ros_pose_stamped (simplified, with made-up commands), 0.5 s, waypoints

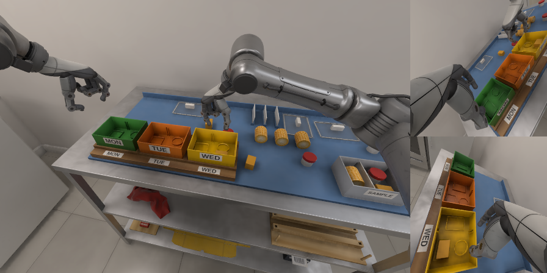R 598 -38 126, -15 -16 -98, 64 74 -22, 34, tips 13 16 134, 16 85 135, 7 47 80, -11 43 71. L 585 326 210, 0 0 -100, -82 58 0, 30, tips 14 -19 122, 17 -83 124, 7 -47 80, -11 -44 71. Base. Head 0 42. Camera 139 1 487, 74 0 -67, 0 -100 0
right_pose: {position: {x: 0.5982, y: -0.0380, z: 0.1262}, orientation: {x: -0.347, y: -0.932, z: 0.100, w: 0.042}}
right_gripper: {position: 0.0336}
right_thumb: {thumb_x: 0.0130, thumb_y: 0.0164, thumb_z: 0.1339}
right_index: {index_x: 0.0165, index_y: 0.0849, index_z: 0.1351}
right_middle: {middle_x: 0.0068, middle_y: 0.0474, middle_z: 0.0800}
right_ring: {ring_x: -0.0106, ring_y: 0.0433, ring_z: 0.0711}
left_pose: {position: {x: 0.5847, y: 0.3262, z: 0.2100}, orientation: {x: 0.459, y: -0.888, z: 0.001, w: 0.000}}
left_gripper: {position: 0.0302}
left_thumb: {thumb_x: 0.0144, thumb_y: -0.0185, thumb_z: 0.1222}
left_index: {index_x: 0.0167, index_y: -0.0829, index_z: 0.1237}
left_middle: {middle_x: 0.0069, middle_y: -0.0470, middle_z: 0.0804}
left_ring: {ring_x: -0.0108, ring_y: -0.0439, ring_z: 0.0713}
base: {forward: 0.0000, left: 0.0000, turn_left: 0.000}
head: {pan: -0.002, tilt: 0.732}

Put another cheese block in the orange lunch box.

right_pose: {position: {x: 0.6779, y: -0.0243, z: 0.1033}, orientation: {x: -0.601, y: -0.792, z: 0.083, w: 0.065}}
right_gripper: {position: 0.0333}
right_thumb: {thumb_x: 0.0129, thumb_y: 0.0169, thumb_z: 0.1339}
right_index: {index_x: 0.0165, index_y: 0.0851, index_z: 0.1351}
right_middle: {middle_x: 0.0069, middle_y: 0.0475, middle_z: 0.0801}
right_ring: {ring_x: -0.0104, ring_y: 0.0434, ring_z: 0.0703}
left_pose: {position: {x: 0.5846, y: 0.3262, z: 0.2101}, orientation: {x: 0.459, y: -0.888, z: 0.002, w: 0.000}}
left_gripper: {position: 0.0301}
left_thumb: {thumb_x: 0.0141, thumb_y: -0.0185, thumb_z: 0.1222}
left_index: {index_x: 0.0165, index_y: -0.0834, index_z: 0.1237}
left_middle: {middle_x: 0.0062, middle_y: -0.0470, middle_z: 0.0801}
left_ring: {ring_x: -0.0107, ring_y: -0.0439, ring_z: 0.0714}
